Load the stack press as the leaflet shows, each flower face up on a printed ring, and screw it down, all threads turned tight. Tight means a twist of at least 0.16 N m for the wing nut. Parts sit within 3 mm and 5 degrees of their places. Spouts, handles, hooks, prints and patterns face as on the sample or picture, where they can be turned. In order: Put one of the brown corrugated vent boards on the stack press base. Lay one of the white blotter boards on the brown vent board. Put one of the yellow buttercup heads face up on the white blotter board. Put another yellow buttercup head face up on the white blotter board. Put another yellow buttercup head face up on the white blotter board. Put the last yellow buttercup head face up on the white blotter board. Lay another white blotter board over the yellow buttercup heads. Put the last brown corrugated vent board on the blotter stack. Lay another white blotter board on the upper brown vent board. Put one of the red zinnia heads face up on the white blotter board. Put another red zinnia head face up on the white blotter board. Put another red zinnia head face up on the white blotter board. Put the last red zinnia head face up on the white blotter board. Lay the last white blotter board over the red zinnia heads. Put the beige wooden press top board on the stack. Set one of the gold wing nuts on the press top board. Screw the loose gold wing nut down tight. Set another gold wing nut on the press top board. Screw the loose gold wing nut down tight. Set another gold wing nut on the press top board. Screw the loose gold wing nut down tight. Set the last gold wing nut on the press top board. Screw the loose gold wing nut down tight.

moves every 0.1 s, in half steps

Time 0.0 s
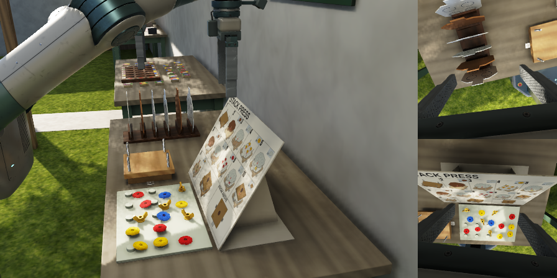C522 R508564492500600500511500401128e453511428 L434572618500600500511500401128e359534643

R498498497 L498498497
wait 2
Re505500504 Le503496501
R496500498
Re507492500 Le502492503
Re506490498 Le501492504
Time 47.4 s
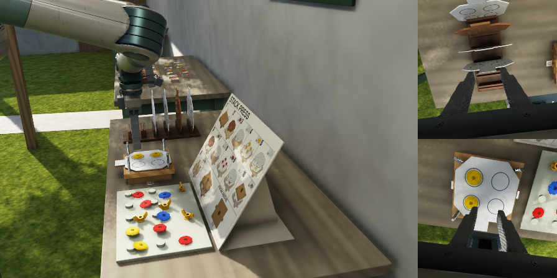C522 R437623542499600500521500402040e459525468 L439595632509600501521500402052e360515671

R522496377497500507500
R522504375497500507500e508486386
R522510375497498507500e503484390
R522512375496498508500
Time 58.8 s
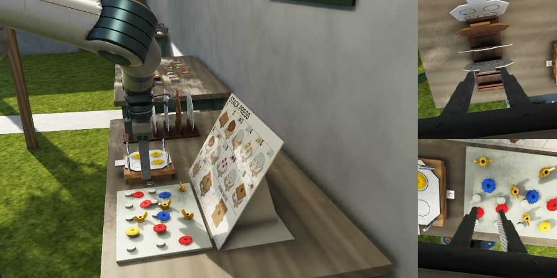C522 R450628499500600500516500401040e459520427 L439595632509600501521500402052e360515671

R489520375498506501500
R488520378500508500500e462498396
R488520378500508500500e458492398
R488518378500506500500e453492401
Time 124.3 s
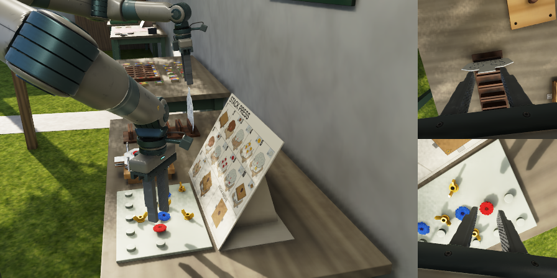C522 R464635460500600500457500410040e441523391 L476595639508600502520500402052e387522658

R496516501
R496530501
R496538501
R497538499
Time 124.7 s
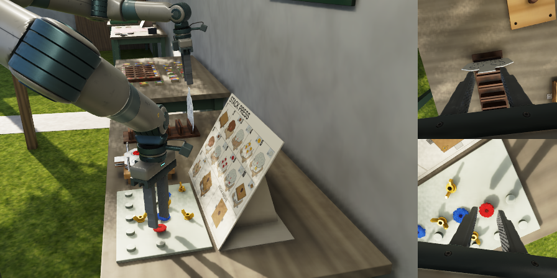C522 R463640460500600500457500410040e441525392 L476595639508600502520500402052e387522658

R498532501
R497522499
R498512501
hold
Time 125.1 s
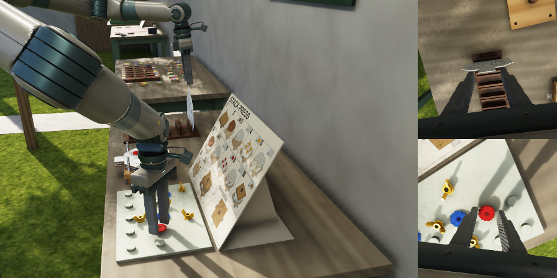C522 R463644460500600500457500410040e441528393 L476595639508600502520500402052e387522658

hold
R497500499
R497500499500500500497
hold
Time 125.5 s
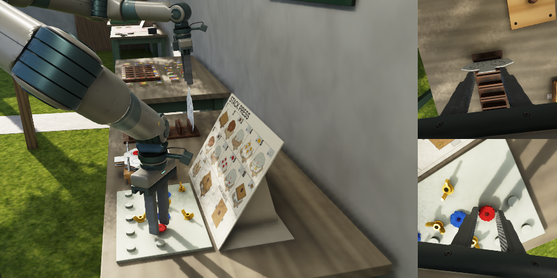C522 R463645460500600500457500410037e441529393 L476595639508600502520500402052e387522658

R499498498500500500497
hold
R499498498500500500497
hold
hold
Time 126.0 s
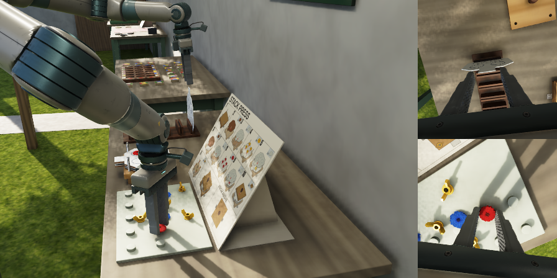C522 R463645460500600500457500410033e441528393 L476595639508600502520500402052e387522658

hold
R497492499
R497480499
R494464509e508482502
R491446526500498500500e514474507
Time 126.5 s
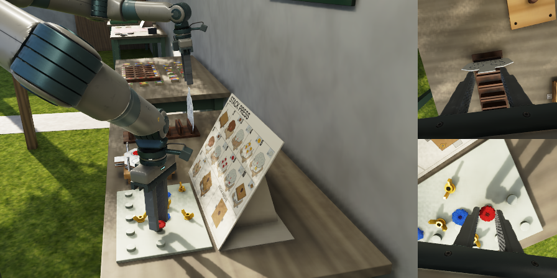C522 R463641461500600500457500410033e441527393 L476595639508600502520500402052e387522658

R481440551500494500500e524476522
R473444578500490500500e533490545
R464456601500488500500e542498566
R460466613500486500500
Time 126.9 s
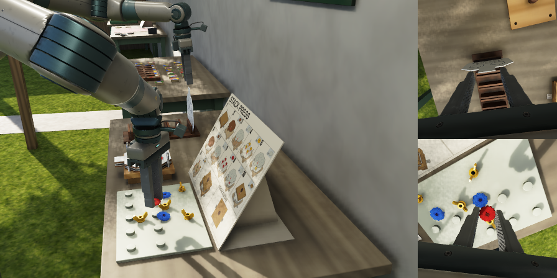C522 R459633472501600500461500408033e446524398 L476595639508600502520500402052e387522658

R461472618500484500500
R460476616501484502500
R460478616501482502500e538514604
R460480613501482502500e536510608
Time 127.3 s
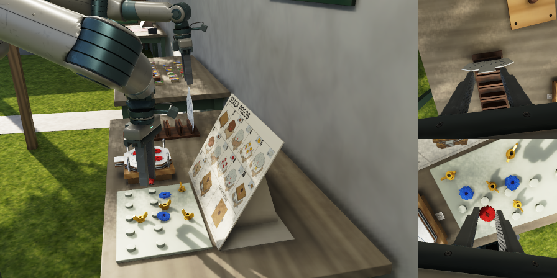C522 R452628495500600500472500404033e453527414 L476595639508600502520500402052e387522658

R460480613500482500500e532508613
R460482613500482500500e525512613
R460482613502482499500e519512615
R460484613502482499500e514510615
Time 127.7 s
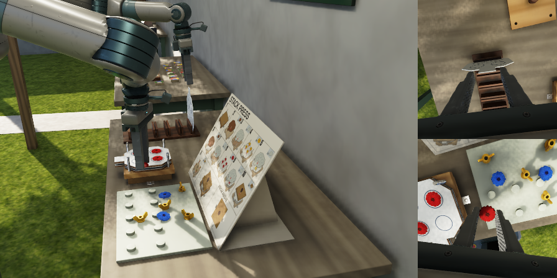C522 R445625515500600500483500402033e458528434 L476595640508600502520500402052e387522658

R462486612502482499500e510508616
R462488609500484500500e504508615
R467492594500486500500e499508599
R473494571500488500500
